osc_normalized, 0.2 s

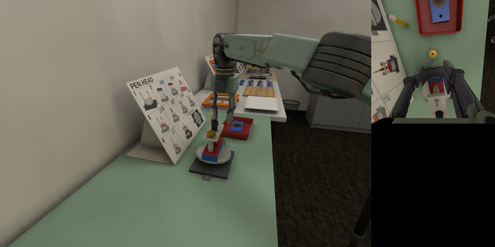R 696 -170 924, 0 0 -100, -91 41 0, 42. Camera 761 541 1186, 9 -92 -38, -100 -9 -2

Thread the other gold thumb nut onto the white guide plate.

[-0.015, -0.058, -0.251, 0.011, 0.001, 0.167, 0.30]
